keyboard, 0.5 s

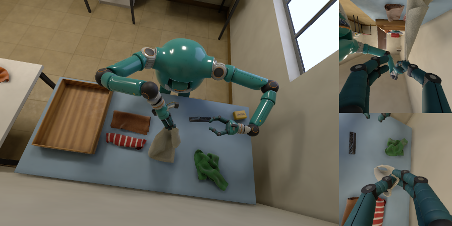R 88 742 236, 48 79 -37, 1 -43 -90, 0, tips 0 -5 146, 12 1 145, -12 6 148. L 330 831 274, -99 8 13, -13 -1 -99, 28, tips 0 23 145, 12 -22 146, -12 -22 146. Base. Camera 1117, 9 92 38, 99 -10 0

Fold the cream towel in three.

R> a2 r70 w34 i6 e10 l14
